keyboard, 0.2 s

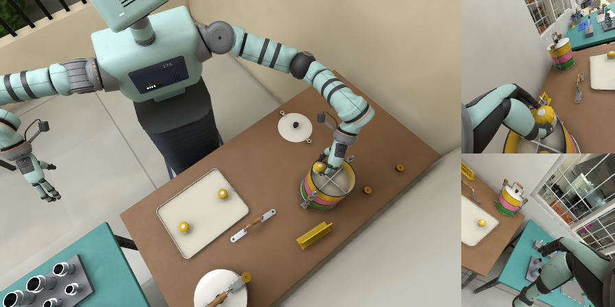R -549 686 245, 0 100 0, 36 0 -93, 81, tips 13 -10 103, 18 89 104, 3 90 105. L 247 789 316, -27 96 2, 8 0 100, 19, tips 13 -17 104, 12 -61 105, 5 -36 57. Base. Camera 1020, -5 90 43, 100 6 0

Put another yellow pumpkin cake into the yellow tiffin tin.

L> d14 f29 s6 x15
